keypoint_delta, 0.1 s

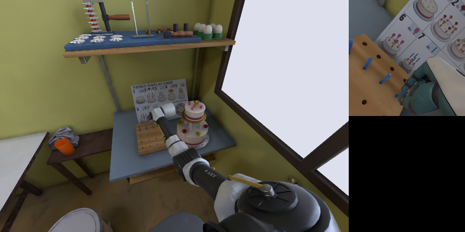R -103 615 646, -3 100 6, -46 -7 89, 0, tips 15 36 124, 17 54 125, 7 43 73, -10 40 65, -21 39 58. Base. Head -32 40. Camera 699, 0 65 76, 100 0 0

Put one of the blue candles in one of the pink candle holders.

R500488500501501500500501500t500506499i501495498m500500497r500500497l500500498
